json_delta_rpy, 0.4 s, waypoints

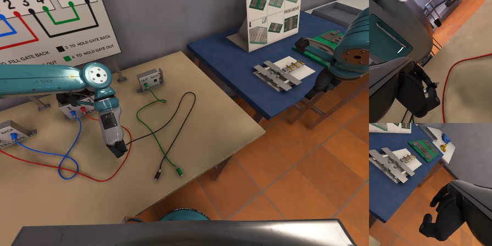R 455 -382 180, 0 0 -100, 50 -87 0, 10, tips 17 29 106, 18 65 107, 6 44 74. L 357 195 49, -10 -3 -99, 92 38 -11, 0, tips 18 -35 105, 19 -56 108, 7 -44 66. Base. Head -1 56. Camera 154 -1 493, 56 -1 -83, -2 -100 0

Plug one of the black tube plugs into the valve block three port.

{"right": {"position": {"x": -0.1, "y": -0.1, "z": -0.2}, "thumb": {"thumb_x": 0.0, "thumb_y": -0.7, "thumb_z": 0.3}, "index": {"index_x": 0.0, "index_y": -0.2, "index_z": 0.0}, "middle": {"middle_x": 0.0, "middle_y": 0.2, "middle_z": -0.5}}, "left": {"position": {"x": 31.3, "y": 34.8, "z": 0.3}, "rotation": {"roll": -0.3, "pitch": 5.7, "yaw": -25.8}, "thumb": {"thumb_x": 1.0, "thumb_y": -17.0, "thumb_z": -10.0}, "index": {"index_x": 4.0, "index_y": 18.0, "index_z": -13.0}, "middle": {"middle_x": 0.0, "middle_y": -1.0, "middle_z": -3.0}}, "base": {"forward": 0.1, "left": 0.0, "turn_left": 0.0}, "head": {"pan": 0.1, "tilt": -0.2}}
